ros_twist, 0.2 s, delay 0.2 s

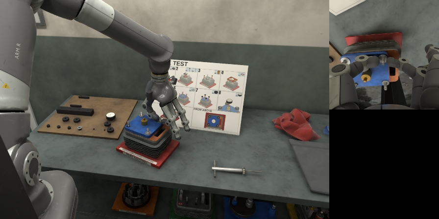R 409 -373 119, 0 -1 -100, -73 -68 0, 13, tips 0 -22 158, 30 101 174, 0 15 160, -30 101 173. Base. Camera -328 -270 622, 85 -14 -52, -16 -99 0

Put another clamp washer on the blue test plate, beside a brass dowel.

twist: {linear: {x: 0.000, y: 0.000, z: 0.000}, angular: {x: 0.00, y: 0.00, z: 0.00}}
gripper: {position: 0.016}
thumb: {thumb_x: 0.000, thumb_y: -0.023, thumb_z: 0.008}
index: {index_x: 0.000, index_y: 0.000, index_z: 0.000}
middle: {middle_x: 0.000, middle_y: 0.018, middle_z: 0.003}
ring: {ring_x: 0.000, ring_y: 0.000, ring_z: 0.000}
cmd_vel: {linear: {x: 0.000, y: 0.000}, angular: {z: 0.00}}
